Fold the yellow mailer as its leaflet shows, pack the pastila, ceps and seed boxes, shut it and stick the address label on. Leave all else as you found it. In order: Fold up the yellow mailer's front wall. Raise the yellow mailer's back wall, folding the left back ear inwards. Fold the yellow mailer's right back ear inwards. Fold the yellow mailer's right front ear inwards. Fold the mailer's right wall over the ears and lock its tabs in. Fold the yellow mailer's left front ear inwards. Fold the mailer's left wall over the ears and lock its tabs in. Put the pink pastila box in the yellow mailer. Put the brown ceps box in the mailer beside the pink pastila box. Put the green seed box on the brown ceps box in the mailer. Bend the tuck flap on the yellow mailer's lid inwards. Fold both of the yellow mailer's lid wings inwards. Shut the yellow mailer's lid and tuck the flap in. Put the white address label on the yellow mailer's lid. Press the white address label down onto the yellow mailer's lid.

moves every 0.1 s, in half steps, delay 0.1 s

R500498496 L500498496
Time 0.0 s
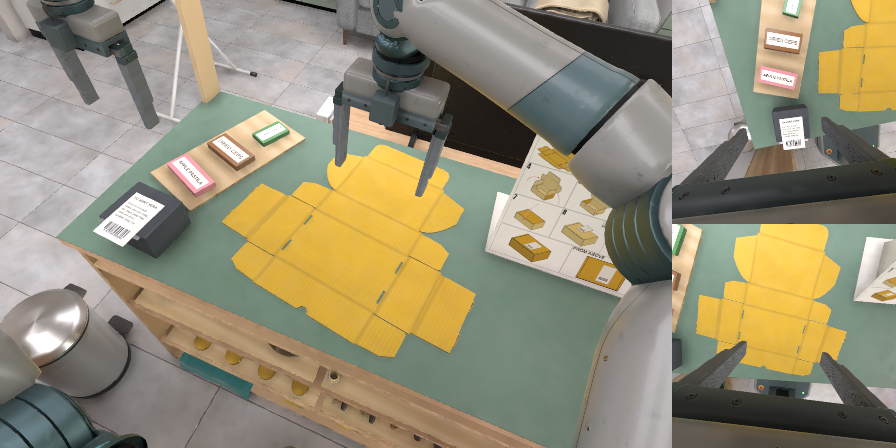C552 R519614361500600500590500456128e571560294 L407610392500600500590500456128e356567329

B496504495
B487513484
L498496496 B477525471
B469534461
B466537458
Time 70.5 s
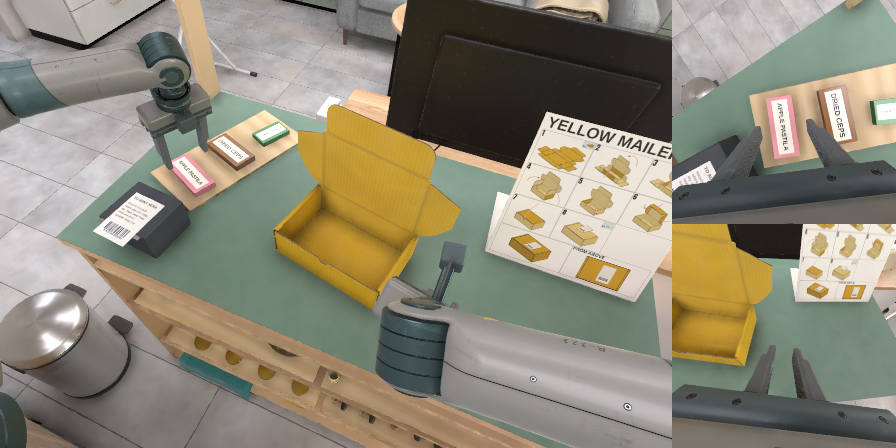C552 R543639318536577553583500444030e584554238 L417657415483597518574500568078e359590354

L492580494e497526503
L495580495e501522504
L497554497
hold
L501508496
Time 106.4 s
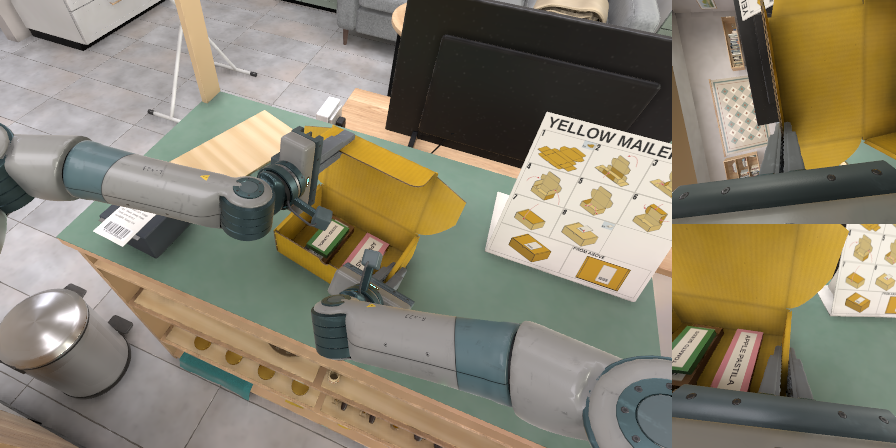C552 R534666348546558568583500444009e562581261 L507619389554521581488598483002e387594339

L453504427487500508500e467476490
L456506433487500508500
L468506452
hold
L495500489498500502500
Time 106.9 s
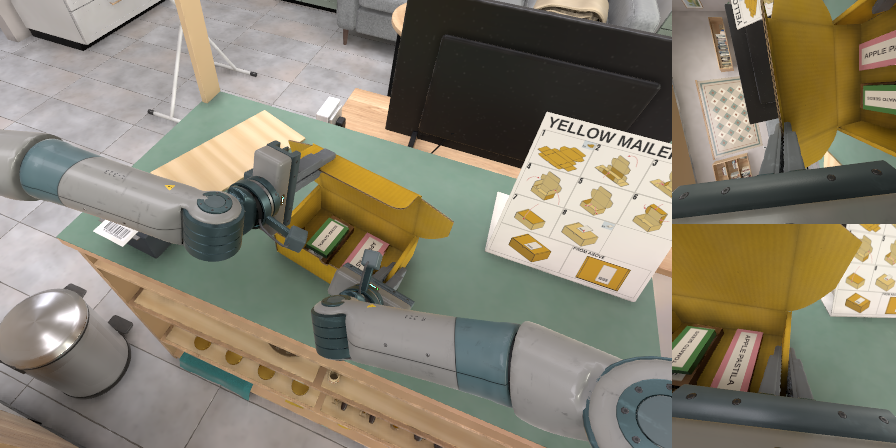C552 R534666348546557568583500444009e562581261 L498619377553529580484596476002e380589337

hold
L500498496
hold
R502498498500500500535 L500498496500500500540
L500498496500500500540
L500498496500500500527
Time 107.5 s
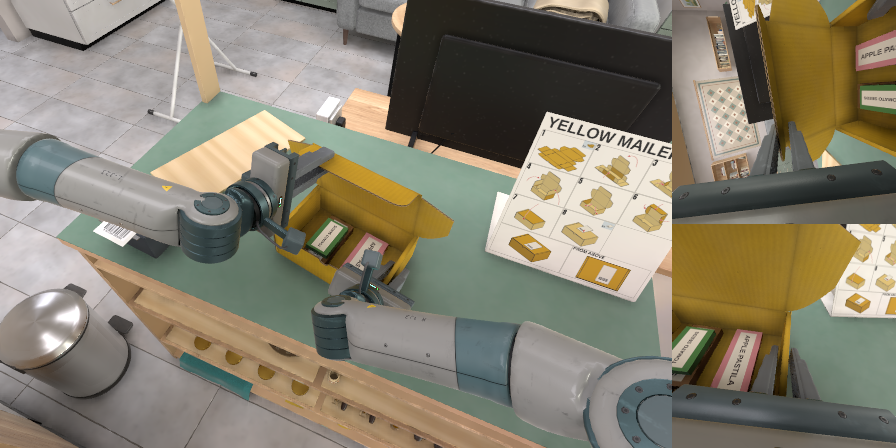C552 R534666348545557568583500445036e562581261 L498619376553530580484595475032e379589337

R500498498
R498480496 L495494489
R497446492 L484488472
R500408486498490496500e512434464 L469480457496502502500
R508378479491474491500e530404434 L454472453489504505500
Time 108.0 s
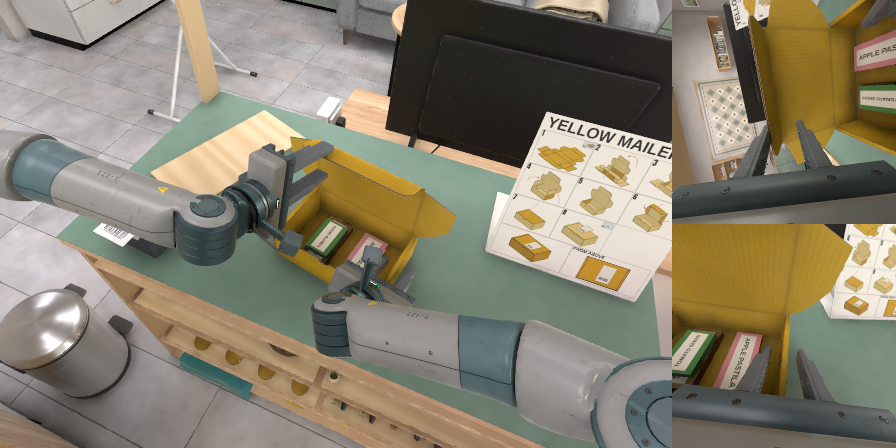C552 R534662348545558568583500445044e563580260 L496619374553530579484595475044e379589337

R519370474480454484500e550388401 L444472473475506511500
R530376468469434480500e563388375 L442478507460510515500
R536392465465422476500e554386364 L446484537448512518500
R536408467467424478500e539400374 L457486548448512516500e453476478
R531422472471432479500 L467486546454512516500e479498492
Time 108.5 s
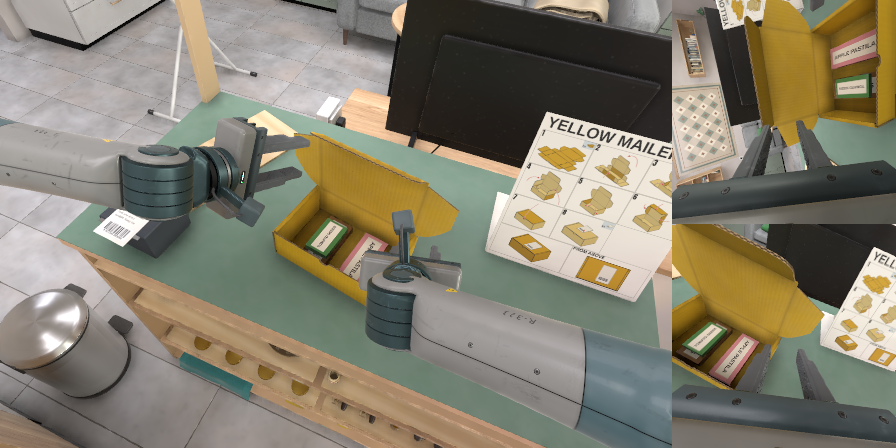C552 R539638342527565571596482481044e571558241 L486615374553552568473586456044e366581332

R527430477474438481500 L473490542457512513500e500514504
R526436483476442483500 L479494541459510513500e518520512
R524444497476444483500e523496461 L485498542461510513500e532510514
R523450507478446483500e539536487 L491500541463510513500
R522458515478446483500e548568512 L495500543463510513500
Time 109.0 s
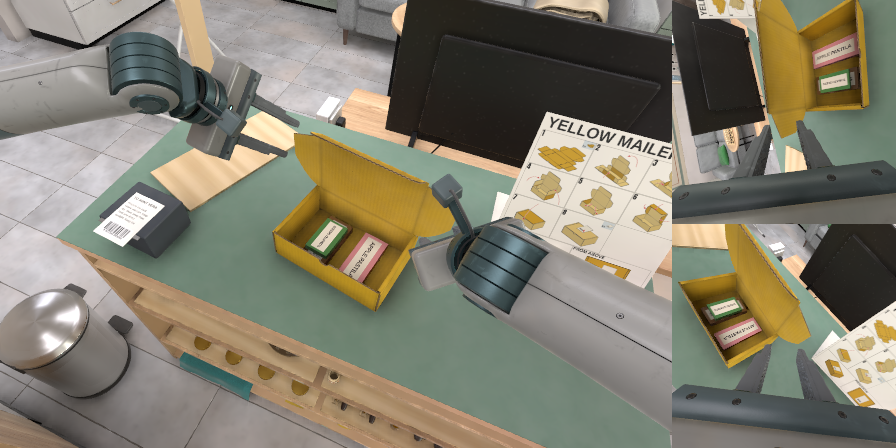C552 R544625339507576565592470525044e575546224 L480614383551574545462566435044e365582332

R525464527476444481500e543588537 L500504548462510515500
R527466541474440481500e526598563 L507506554460510515500
R528468549472436481500e502598586 L509506555460510515500
R526470551474436481500e476580600 L510506551462510515500
R521476544478446485500 L509504539469508512500
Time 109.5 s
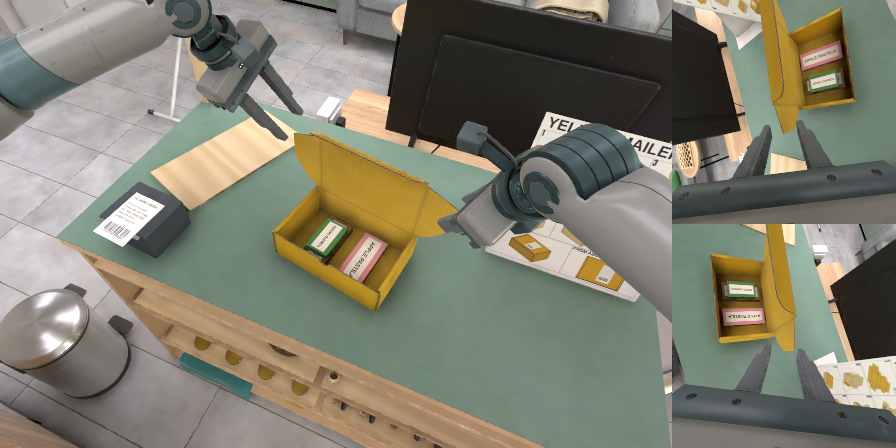C552 R550618347494586550569468564044e582561231 L481615394545587518451541423044e380581335

R513484527487464490500 L505500522481504506500
hold
hold
hold
R500498498
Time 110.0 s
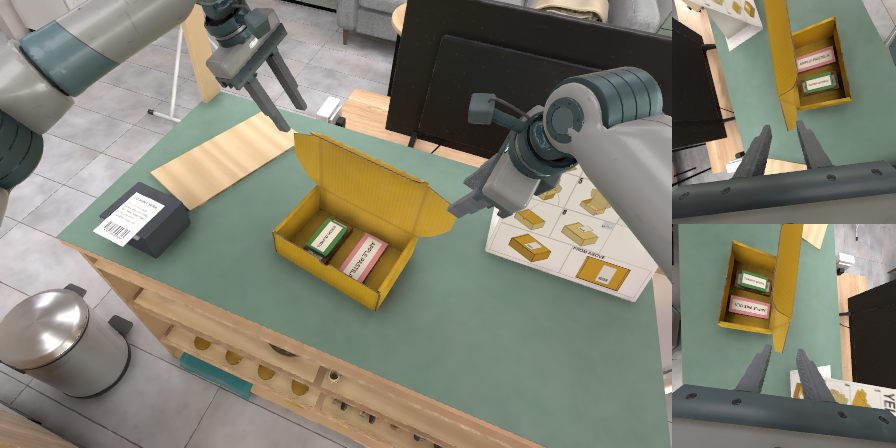C552 R552615352489591541553470579044e577568241 L482615398542590507447530421044e395580337

hold
hold
hold
R498496498 L500498496
hold
hold
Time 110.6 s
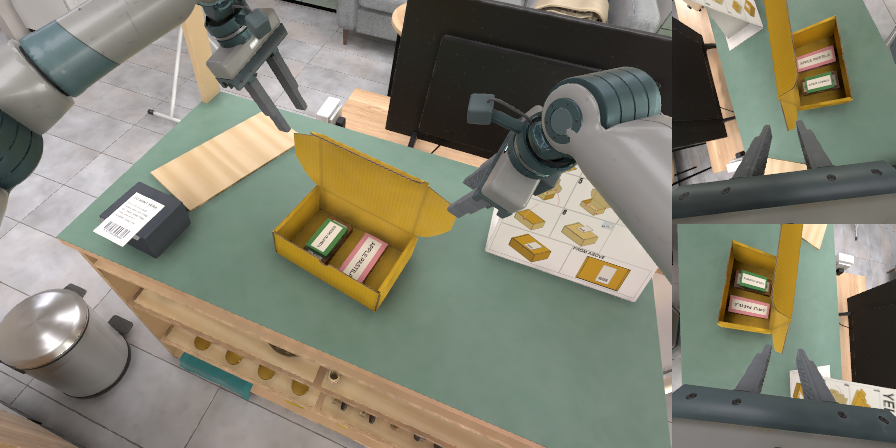C552 R552616352490591541553470579044e577568242 L482616398542591507448531421044e395580337

hold
R497518506 L508518499
R494538515 L516536500
R491558523 L524556499
R491564527 L526564501
R491562525500498498500e488532530 L526562501
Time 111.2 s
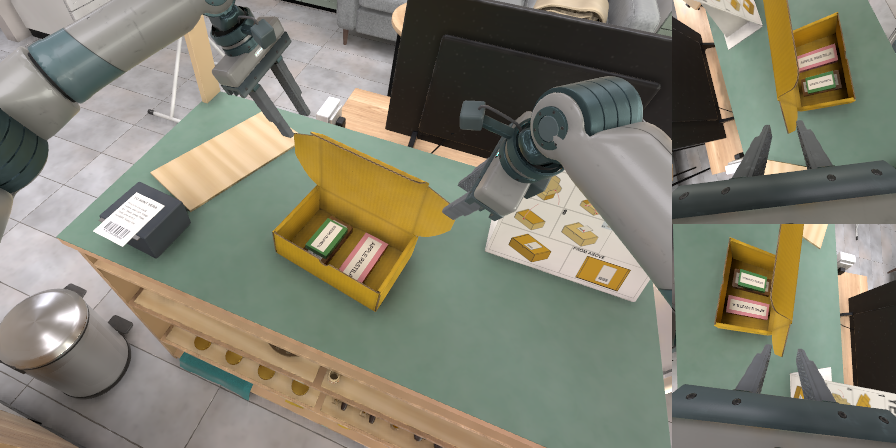C552 R551620354490591541553470579044e577570244 L484620399542591507448531421044e395582338

R492552521 L522554499
R494536513 L516534498
L508518497
hold
hold
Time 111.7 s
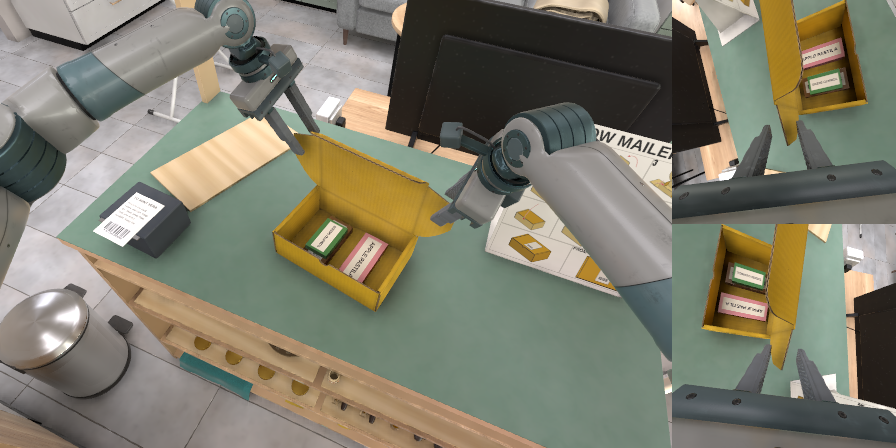C552 R549630359490591541552470580044e575575248 L488630399542591507448530420044e397588339

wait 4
R502496496 L500496498
hold
hold
hold
R494500487497500504460 L494498487496500502460
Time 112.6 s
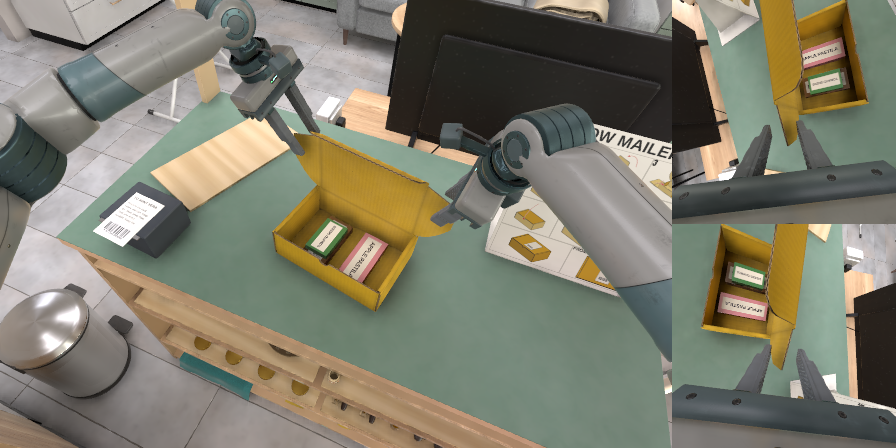C552 R550630359490591541552470580044e575575248 L488630399542591507448531420044e397588339

R487502477493502507460 L487500475491498507460
R482502468489504509464 L482500466487496508468e504492498
R478502466489512509500 L482502464487488506500
R476504469495532513500 L484502466488468499500
R477504475502556514500e509476477 L488502467489444491500
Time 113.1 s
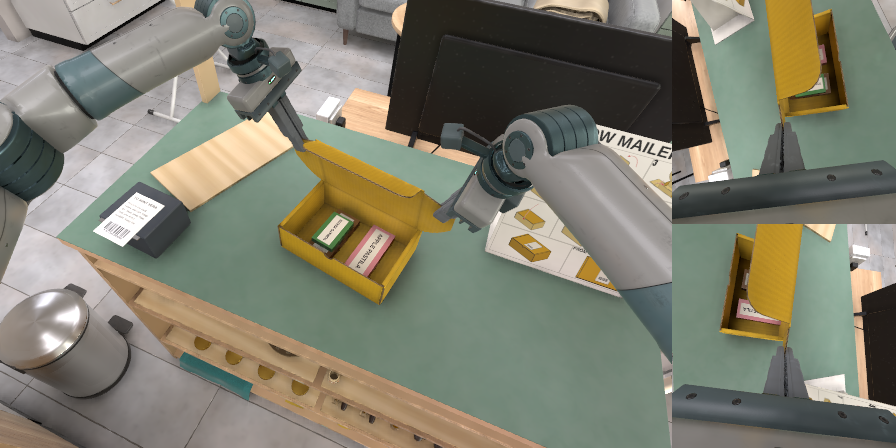C552 R547631355487592537555476580002e576575247 L486631396539592503449524418002e396587339

R475504477508576515500e505460473 L492502467488424487500
R473504479510588517500 L494502465490412483500
R470504482510594519500 L500502464488406481500
R468504488510596519500 L504504463488404481500e460480489
R467504492510596519500 L508504465488404481500
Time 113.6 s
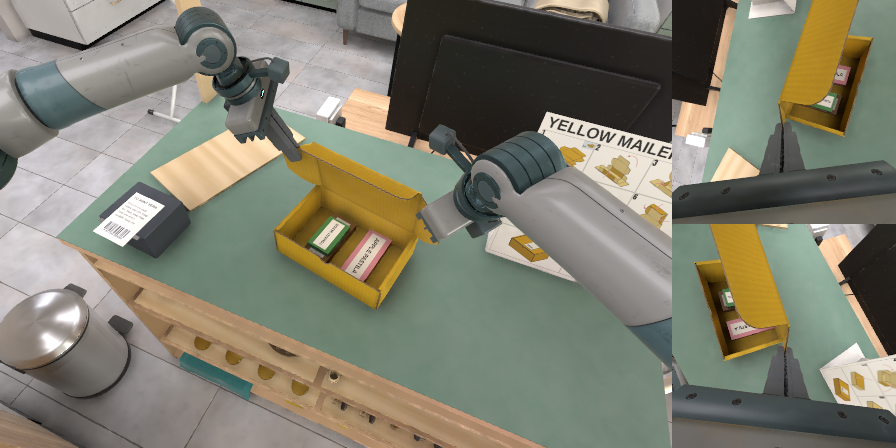C552 R543632351498589545588481543002e577567241 L483632390542589516496519402002e382586337

R465504494512596519500e435448528 L512504464488404481500
R465504496514596518500e426450535 L514502464489404479500
R464504498516596516500 L518504466491404477500
R464506500522596515500 L520504465495406472500
R466510500526590513500 L518508466500410470500
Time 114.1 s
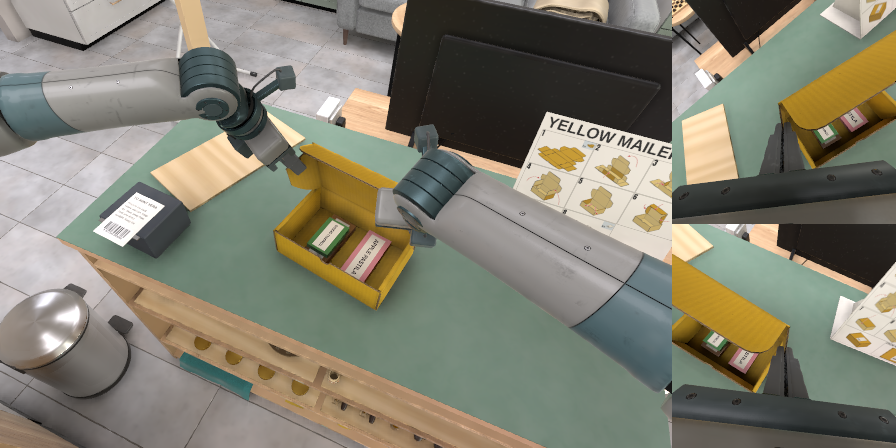C552 R537633350516586548598491483002e565556245 L485633384537586534555509417002e379580335

R469518490536568502500 L508518465514434464500
R471528477545542488500e434474524 L496526464528460464500e474524503
R476538467549514474500 L483538464544488464500e444550503
R481544460548496464500 L475544463553504469500
R485552463547488458500e472542548 L476550467557510471500
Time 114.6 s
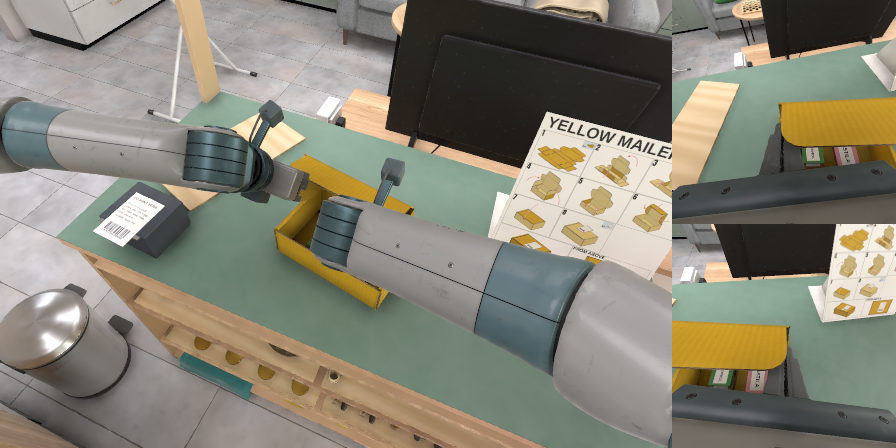C552 R530637348541571557578504438002e551550251 L486637377535571560588496453002e377582335

R488554467549490458500e490588566 L480552472557510473500
R489554473548494462500e503630578 L483554476555508471500
R489550479546498466500e505650578 L487550479551504472500
R492542483541500473500e498632565 L490542483541502475500
R492528487526500483500 L494528487526500483500
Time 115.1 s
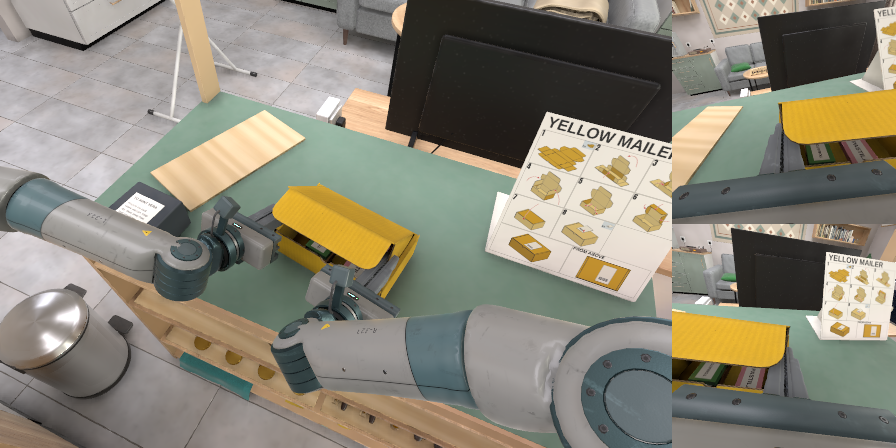C552 R527648342552535578583501444002e548566263 L482648372551535579584498446002e368603336

L497512490513500492500
hold
R500500496502500500500
hold
hold
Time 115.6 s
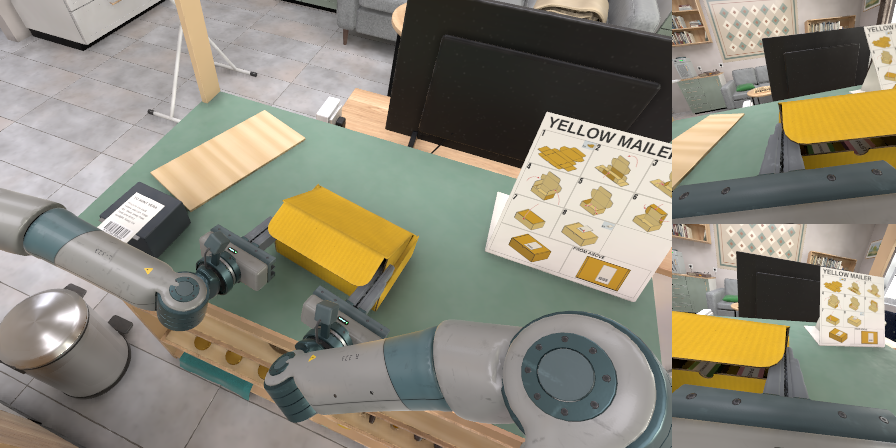C552 R526651341554522581583501444002e547577268 L481651371553522582584498446002e367611337

R502498500500500500524 L502498498500500500524
hold
hold
R502498498
R500498496
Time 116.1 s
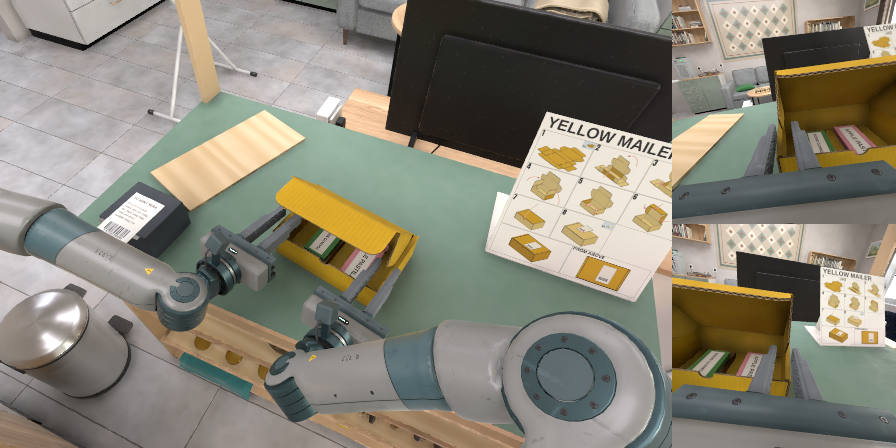C552 R526652341554522581583501444026e547577268 L481651371553522582584498446026e367612337

R489494479 L490492481
R475488457 L477488460
R466482436e484490504 L461484442e473498491
R467478425e482488504 L450480438e464496488
R499480422e505484491 L435480464e437492475
